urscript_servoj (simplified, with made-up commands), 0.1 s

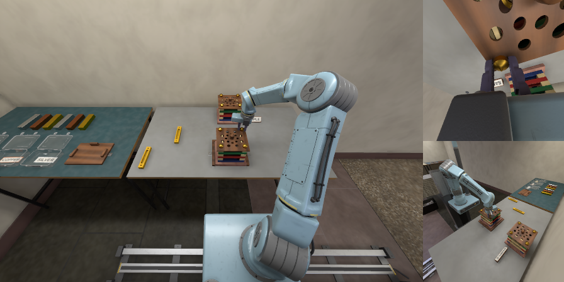R joints 25 42 38 95 -48 63 -159, 599 -2 159, -1 0 -100, 23 97 0, 24. Torso joints 508. Base. Camera 18 184 713, 66 0 -75, 0 -100 0
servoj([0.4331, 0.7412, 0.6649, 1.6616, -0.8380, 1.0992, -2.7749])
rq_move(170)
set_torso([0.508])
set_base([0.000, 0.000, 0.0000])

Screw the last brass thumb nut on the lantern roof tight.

servoj([0.3921, 0.7150, 0.5976, 1.6760, -0.7679, 1.0643, -2.4650])
rq_move(202)
set_base([0.000, 0.000, 0.0001])
